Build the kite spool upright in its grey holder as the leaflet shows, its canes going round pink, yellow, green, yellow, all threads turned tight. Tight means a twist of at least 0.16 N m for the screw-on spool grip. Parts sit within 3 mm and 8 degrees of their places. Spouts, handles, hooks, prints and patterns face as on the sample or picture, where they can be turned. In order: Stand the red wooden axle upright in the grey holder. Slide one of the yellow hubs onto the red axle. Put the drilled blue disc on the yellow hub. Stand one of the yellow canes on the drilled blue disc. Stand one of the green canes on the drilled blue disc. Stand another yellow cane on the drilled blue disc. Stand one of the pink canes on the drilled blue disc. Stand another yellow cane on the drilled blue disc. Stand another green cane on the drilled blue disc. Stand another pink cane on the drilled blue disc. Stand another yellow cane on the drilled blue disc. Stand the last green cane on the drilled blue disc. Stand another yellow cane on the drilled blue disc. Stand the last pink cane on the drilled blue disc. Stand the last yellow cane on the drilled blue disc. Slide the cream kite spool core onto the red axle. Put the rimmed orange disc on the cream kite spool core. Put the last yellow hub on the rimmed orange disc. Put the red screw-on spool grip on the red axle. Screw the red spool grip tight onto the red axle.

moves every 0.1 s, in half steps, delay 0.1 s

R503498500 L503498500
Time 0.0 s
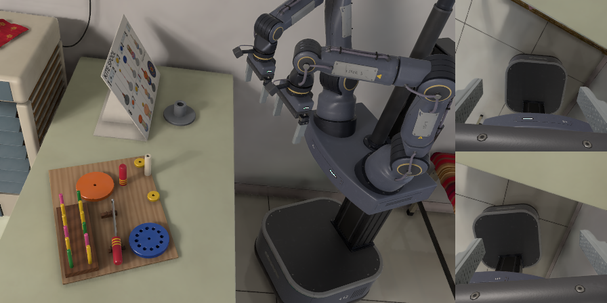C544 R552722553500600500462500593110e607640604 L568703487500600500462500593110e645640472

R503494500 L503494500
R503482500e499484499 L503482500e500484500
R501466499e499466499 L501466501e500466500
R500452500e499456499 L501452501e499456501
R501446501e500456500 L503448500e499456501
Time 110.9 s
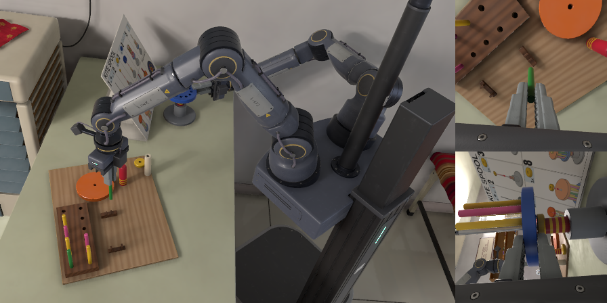C544 R501751584413500450500600500014e616706615 L452739457499600499543501590008e515632459

L552480604500514500500
L551480603500514500500
L551480603500514500500
L552480604500514500500
L551482603500514500500
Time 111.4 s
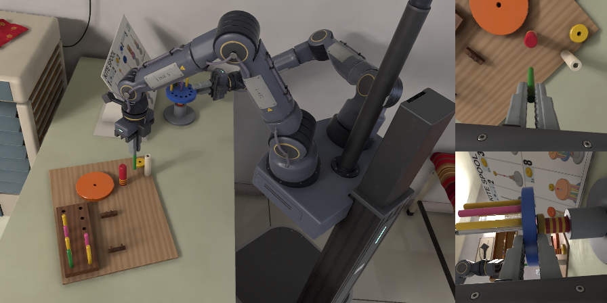C544 R501751584413500450500600500014e616706615 L466734487499600499555501583008e523624466

L552480604501514499500
L549482601501512499500
L549482601500512500500
L551480605500514500500
L552480604500514500500
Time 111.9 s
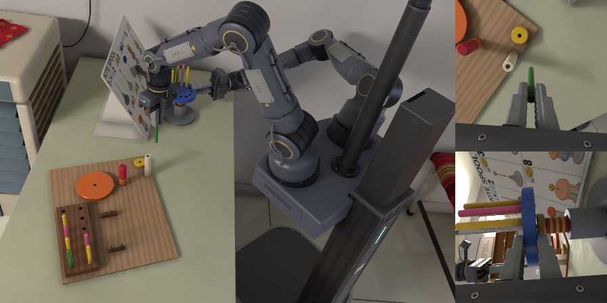C544 R501751584413500450500600500014e616706615 L478730511500600499564501577008e526623472

L552482601501514499500e493506535
L551482603501514499500
L549480601500514500500
L549480604501514501500
L551480603501514501500
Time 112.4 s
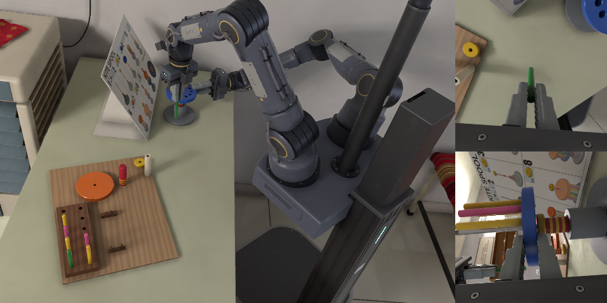C544 R501751584413500450500600500014e616706615 L490726538500600499573501568008e525624482

L549482601500514500500
L548482600500514500500
L548482603501512499500
L542486600503512500500
L517500589501510501500
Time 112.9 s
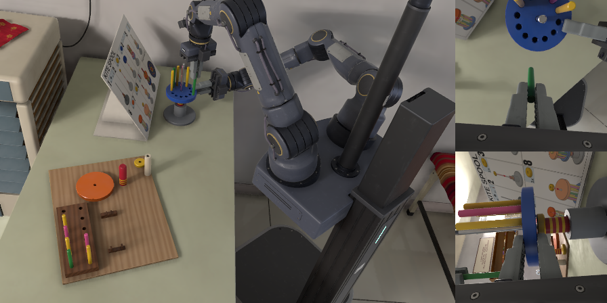C544 R501751584413500450500600500014e616706615 L503721565500600499581501559008e526628498

L488514575500508500500
L465524556
L461524537
L475514517
L490504504
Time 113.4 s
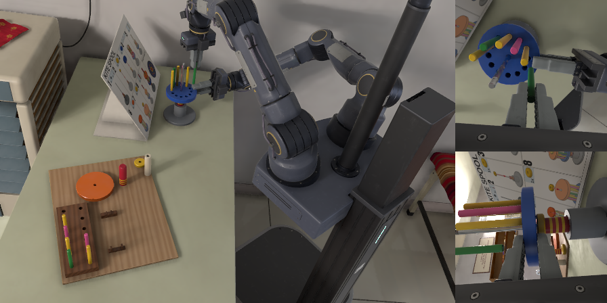C544 R501751584413500450500600500014e616706616 L500725583500600499584500554008e523638514

hold
hold
hold
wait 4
L501512496
L500526494
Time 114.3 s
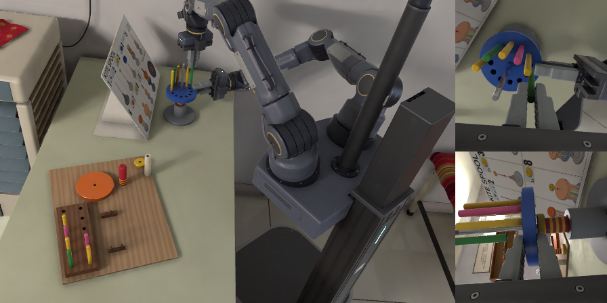C544 R501751584413500450500600500014e616706616 L499726584500600500584500554008e523639514

L499530496501500499500
L500522497
L501518499
L501516499
L500518497
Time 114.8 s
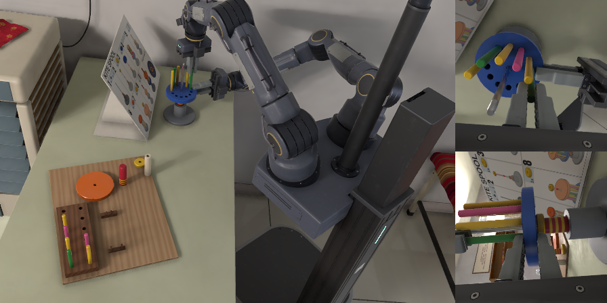C544 R501751584413500450500600500014e616706616 L498732584501600500584499554008e522641515

L500518497
L500514497
hold
hold
L501498499
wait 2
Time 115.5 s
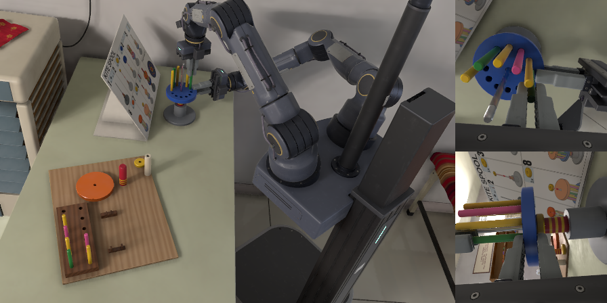C544 R501751584413500450500600500014e616707615 L498734584501600500584499554008e521642516

hold
L501498499
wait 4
L501500499500500500516
hold
hold
hold
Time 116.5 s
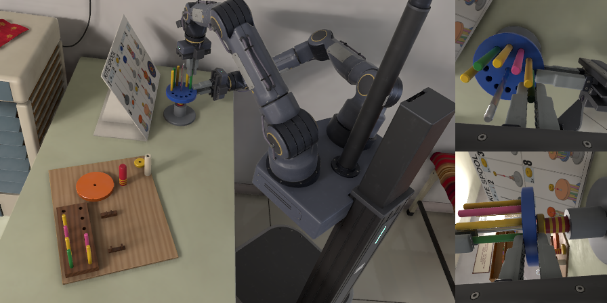C544 R501751584413500450500600500014e616706616 L498734584501600500584500554008e521641516

hold
hold
L501486499
L500464497
L501438499
L503416497
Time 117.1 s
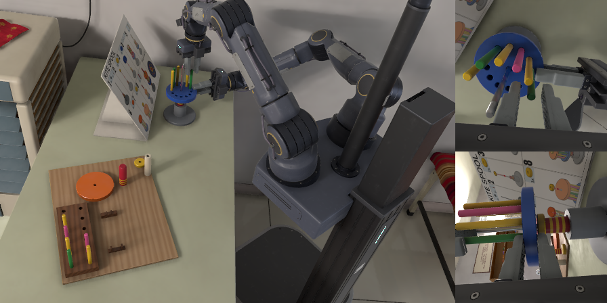C544 R501751584413500450500600500014e616706616 L498731584501600500584500554024e522640515

L497414483500498500500
L484424459500494500500
L472456431500492500500
L464490411500490500500
L456512399500488500500
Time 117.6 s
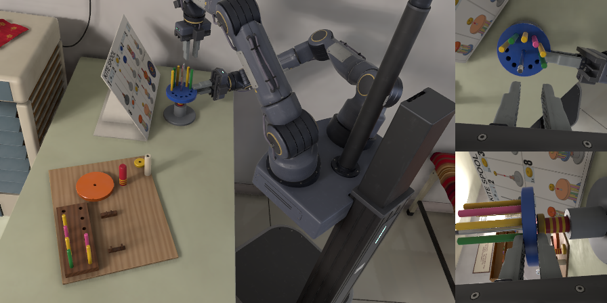C544 R501751584413500450500600500014e616706616 L495713576500600500582499557024e524632506

L456518396500488500500
L456518396500488500500
L458518397500488500500
L458520400499488501500
L458520397499486501500
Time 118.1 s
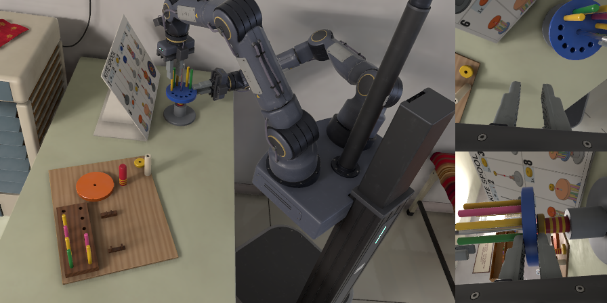C544 R501751584413500450500600500014e616706616 L484717550500600501575499566024e523627489

L456520396500488500500
L458518397500488500500
L459520399500488500500
L458520400500488500500
L458520400499488501500
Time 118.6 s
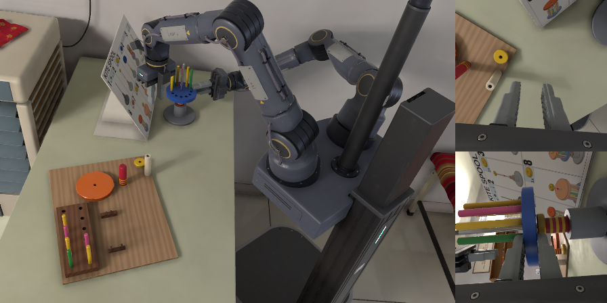C544 R501751584413500450500600500014e616706615 L471723521500600501567499575024e522625475

L458520397499488501500
L458522397500488500500
L456522399500488500500
L458522400499488501500
L459522399499486501500
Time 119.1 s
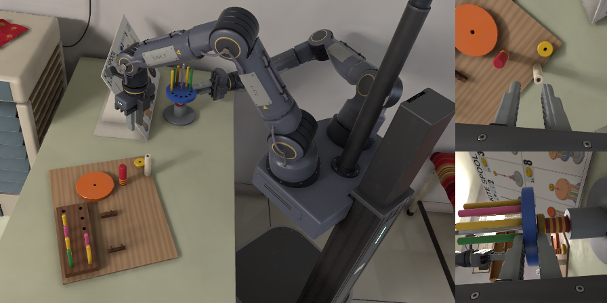C544 R501751584413500450500600500014e616706615 L460728497500600501559499581024e520627469

L459522399500486500500
L458524397500488500500
L459524401500488500500
L459522401499488501500
L459524401499488501500
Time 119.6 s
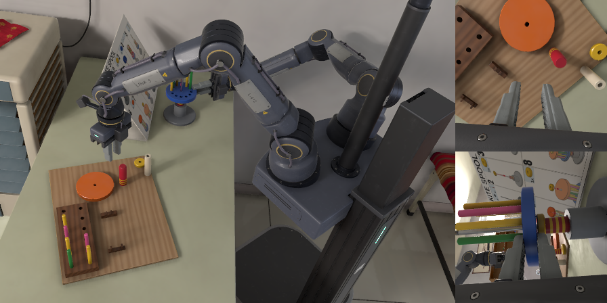C544 R501751584413500450500600500014e616706615 L448735471500600501549499587024e513633463

L459524401500488500500
L459524401500488500500
L459522401500488503500
L459524401500488503500
L458524400499488501500
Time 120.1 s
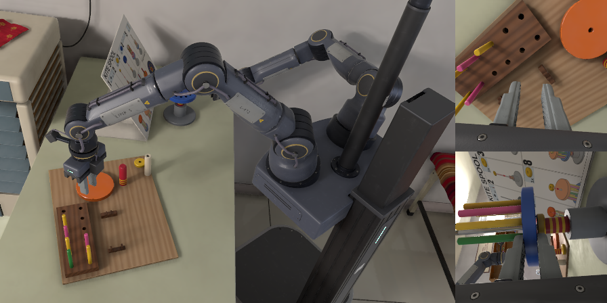C544 R501751584413500450500600500014e616706615 L436742442500600501538500592024e502647454

L464522411500490500500
L471516427500492500500
L482510452499494501500
L493502479
hold
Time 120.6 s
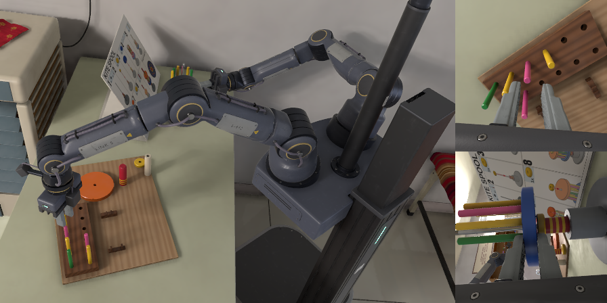C544 R500751584413500450500600500014e616706616 L428747424500600501532499595024e497659448

hold
hold
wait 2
L504498501
hold
hold
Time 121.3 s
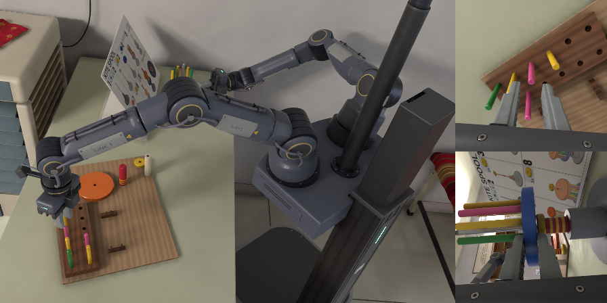C544 R501751584413500450500600500014e616706615 L428747424500600500531500595024e497660448

L503496500
hold
L503500500
L503512500
L503526500500498500500
L503534500
L501534501
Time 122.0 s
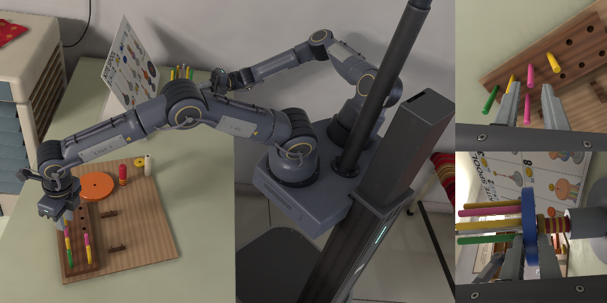C544 R501751584413500450500600500014e616706615 L428751424500600500531500595024e496661448

L503532500
L503528500
L503516500
hold
L503498500
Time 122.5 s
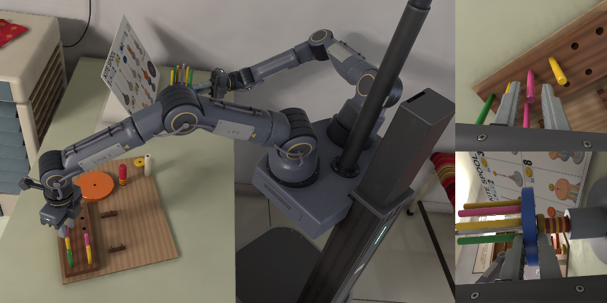C544 R501751584413500450500600500014e616706615 L428758424500600500531500595024e495665447

L503498500500500500476
hold
hold
hold
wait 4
L503474500
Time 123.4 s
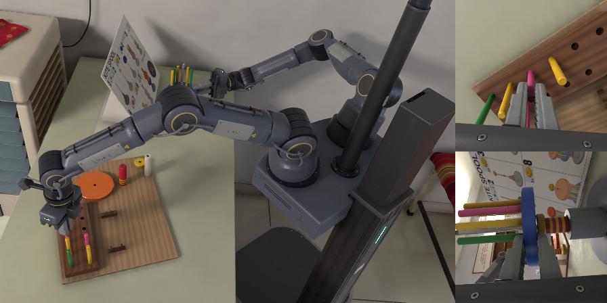C544 R501751584413500450500600500014e616706615 L428758424500600500531500595008e495665447

L504448501
L510428515501502501500
L517430537500506500500
L528444569500510500500
L536462591500514500500
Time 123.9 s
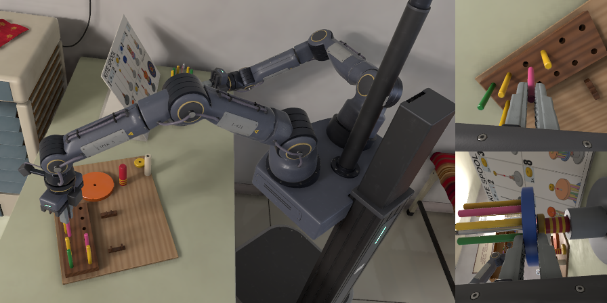C544 R501751584413500450500600500014e616706616 L429746428500600500532500595008e498656449

L541474604500514500500
L544476607501514499500
L542478606501516499500
L541478604500516500500
L541478604500514500500
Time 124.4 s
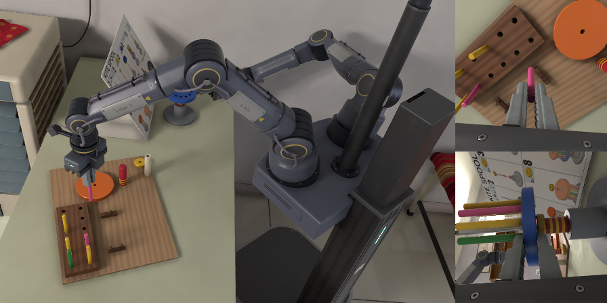C544 R501751584413500450500600500014e616706615 L440738456500600500546500589008e508638461

L542476608500514500500
L542478606501516499500
L541478604501516499500
L542478606500516500500
L542478606500514500500e517484522
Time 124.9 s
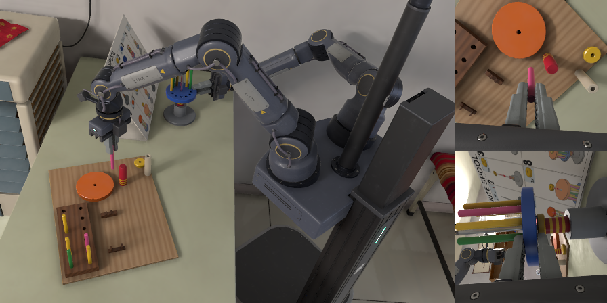C544 R501751584413500450500600500014e616706615 L449734481500600500556500583008e514632467

L542478603500514500500
L542478606500514500500
L541478604500516500500
L542478603500516500500
L542478606503514500500
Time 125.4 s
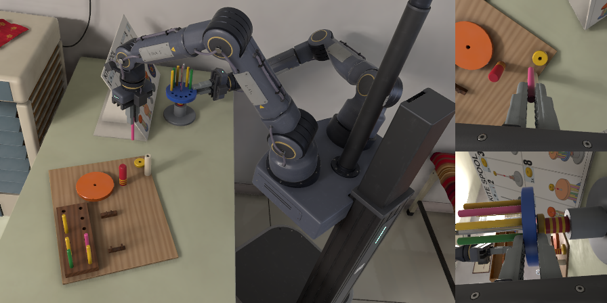C544 R501751584413500450500600500014e616706615 L459728509500600500567500574008e517629474

L541478604503514500500
L541478607500516500500
L541480604500516500500
L542480606500514500500
L541480601500514500500
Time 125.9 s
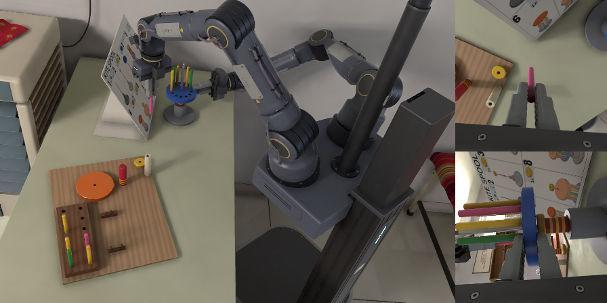C544 R501751584413500450500600500014e616706615 L470723537500600500577500564008e518629485

L541482601501514501500
L539486597501512501500
L536500589500510500500
L531514577
L525522563
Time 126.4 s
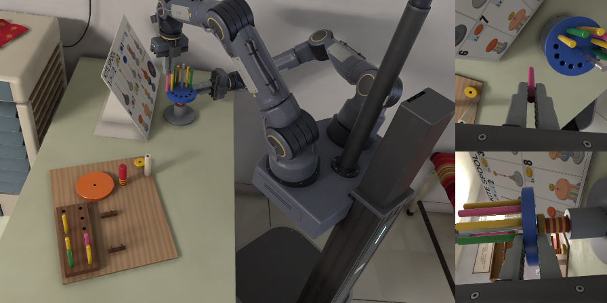C544 R501751584413500450500600500014e616706616 L480720563500600500583500555008e519633500

L523522553
L513514530
hold
L501500499
hold
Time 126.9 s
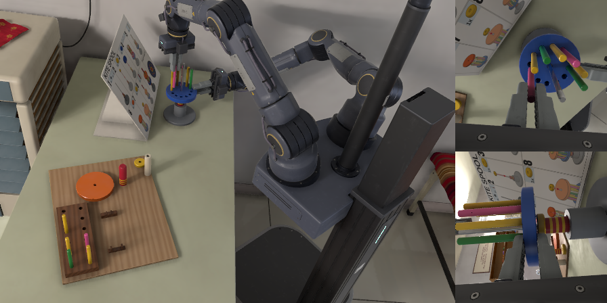C544 R501751584413500450500600500014e616706616 L484724574500600500584500555008e519638509

hold
hold
L501498496
L501500496
hold
hold
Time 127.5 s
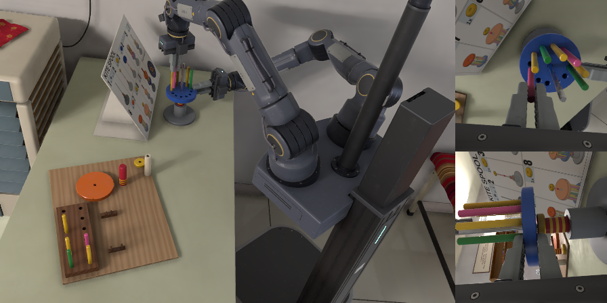C544 R501751584413500450500600500014e616706616 L484725574500600500584500555008e519638508

L501498499
hold
L500506500
L500520500
L499528499
L499526499
L500522500
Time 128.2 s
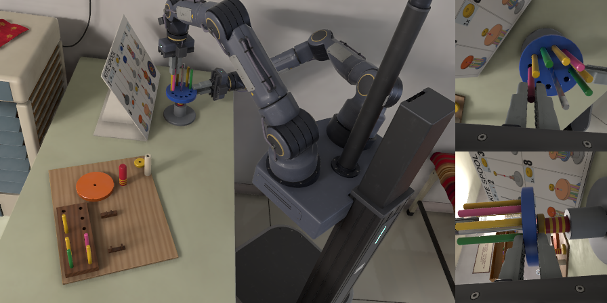C544 R501751584413500450500600500014e616706616 L484728574500600500584500555008e518639510

L501520499
L501518499
L501516499
L501514499
hold
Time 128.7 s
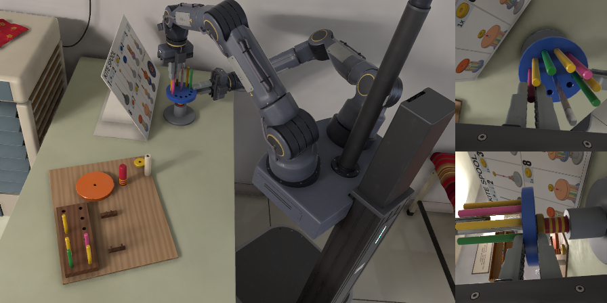C544 R501751584413500451500600500014e616706616 L483733574500600500584500555008e517641511

hold
L501498499
hold
hold
hold
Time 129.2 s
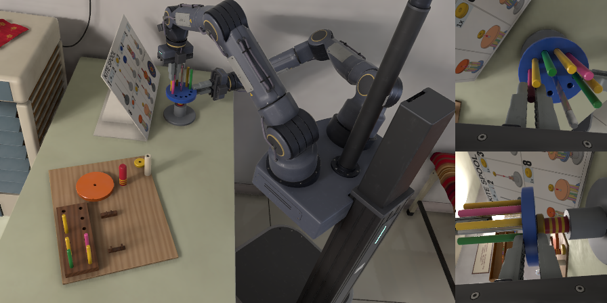C544 R501751584413500451500600500014e616706616 L483734574500600500584500555008e517642511

L501500499500500500516
hold
hold
hold
hold
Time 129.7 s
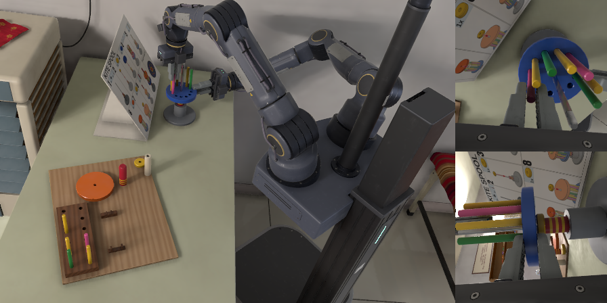C544 R501751584413500450500600500014e616706616 L483734574500600500584500555018e517642511

hold
L501496499
L501478499
L501454496
L497438483503496500500
L488438463501492499500
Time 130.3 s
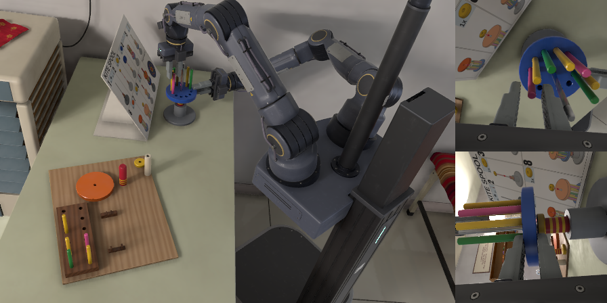C544 R501751584413500450500600500014e616706616 L483730574500600500584500555024e518640510

L474464435500486500500
L462496410500478500500
L458516397500474500500
L459518396500476500500
L461518397500476500500
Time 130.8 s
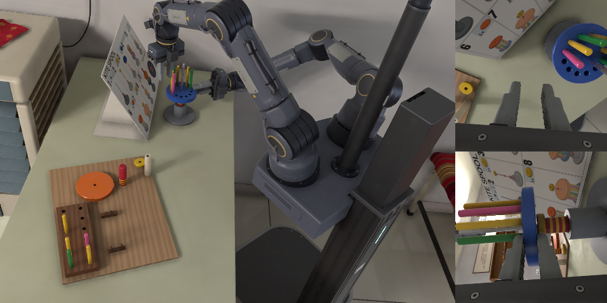C544 R501751584413500450500600500014e616706616 L476724556500600501574499567024e518633497

L459518396500474500500
L458518394499474501500
L459518396499476501500
L459518396500476500500
L458518394500474500500
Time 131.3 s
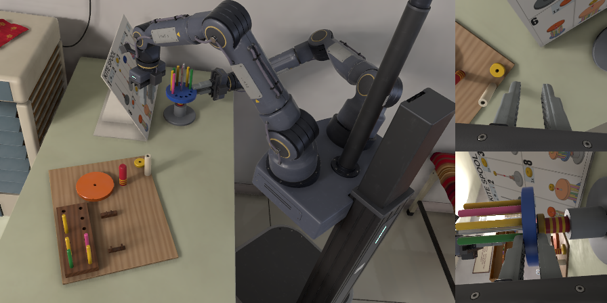C544 R501751584413500450500600500014e616706616 L465729529500600500558500582024e517630485

L459518399500474500500
L459518396500474500500
L458518394500476500500
L459518399500476500500
L459520396500474500500
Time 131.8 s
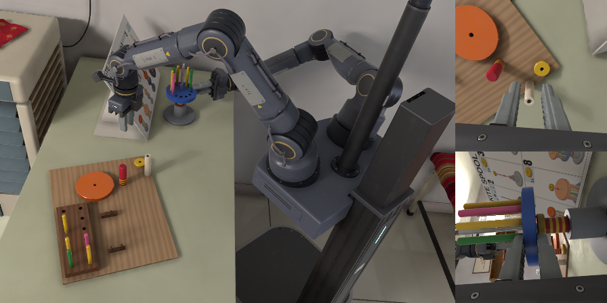C544 R501751584413500450500600500014e616706616 L452735499500600501535499594024e512633474

L461518397499474501500
L461516397499476501500
L461518397500476500500
L459518396500474500500
L458518397500474500500
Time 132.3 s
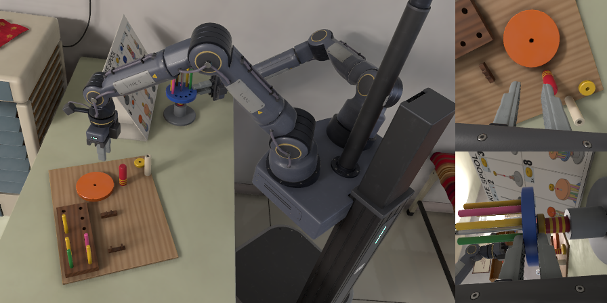C544 R501751584413500450500600500014e616706615 L442739475500600501515499599024e507638468

L459518399500476500500
L461518397499476501500
L461516397499476501500
L461516400499476501500
L465516413500478500500
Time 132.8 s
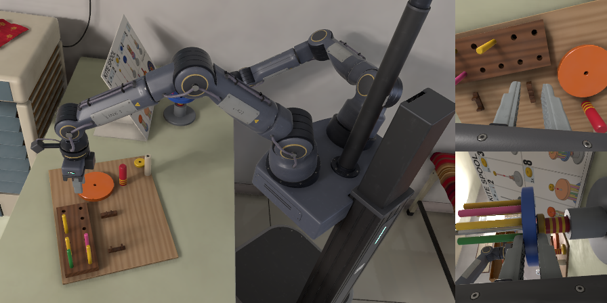C544 R501751584413500450500600500014e616706616 L429745445500600500491500600024e498653458

L474512430500482500500
L485506458499488501500
L496500482
hold
hold
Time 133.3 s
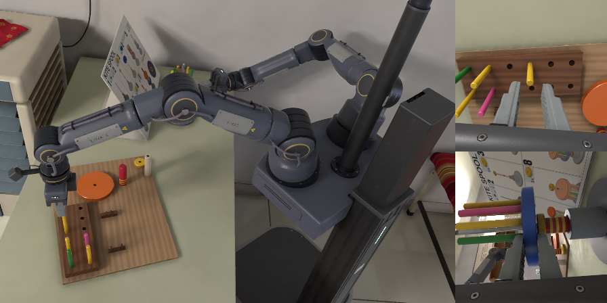C544 R501751584413500450500600500014e616706616 L424748433500600500479500598024e494661454

hold
hold
hold
L503496503
hold
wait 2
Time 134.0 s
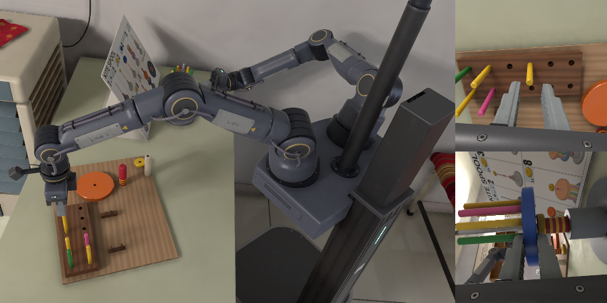C544 R501751584413500450500600500014e616706615 L424747433500600500479500598024e495661454

L504512499
L507526498501500501500
L507536498
L506534500
L503532500
R503498500 L503528500
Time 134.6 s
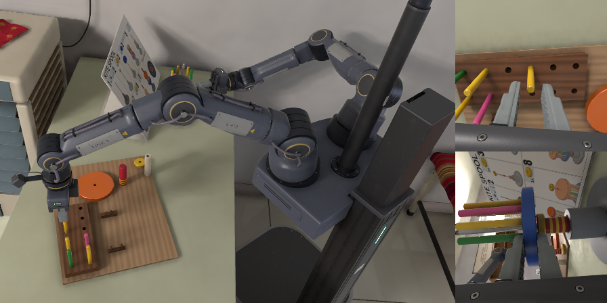C544 R501751584413500450500600500014e616706615 L425755433500600501479499598024e493664453

L503518500500500500500
hold
hold
L503496500500500500476
hold
hold
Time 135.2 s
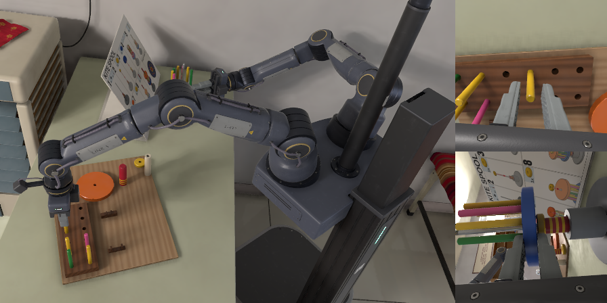C544 R501751584413500450500600500014e616706615 L424758433500600501479499598024e493666453

hold
hold
hold
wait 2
L503472500
L504446501
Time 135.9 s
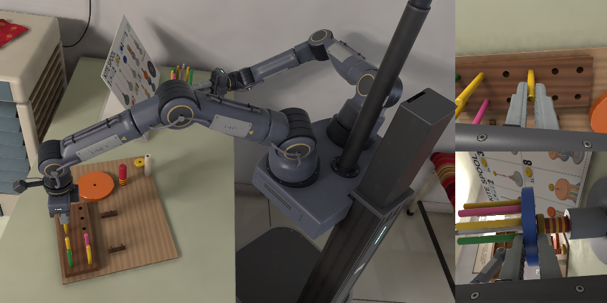C544 R501751584413500450500600500014e616706615 L425758433500600501479500598008e493666453

L512428517500504500500
L520428539500506500500
L533442569500510500500
L545462591500514500500
L551474603500516500500
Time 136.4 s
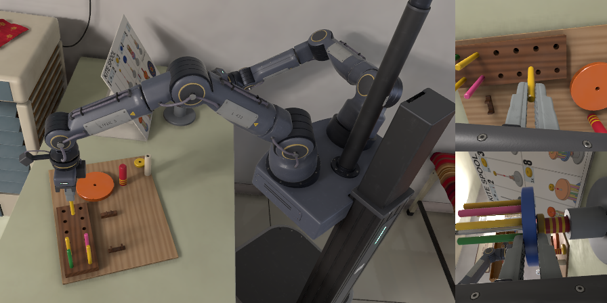C544 R501751584413500450500600500014e616706615 L430742446500600500486500599008e500649459

L549476604500516500500
L549476604501516499500
L549478601501516499500
L551476605500516500500
L551476605500516500500
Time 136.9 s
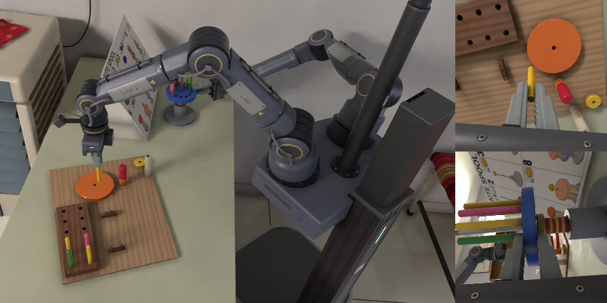C544 R500751584413500450500600500014e616706615 L443736473500600500501500600008e510636468

L549476604500516500500
L549478601501516499500
L549476604501516499500
L549476604500516500500
L549478604500516500500
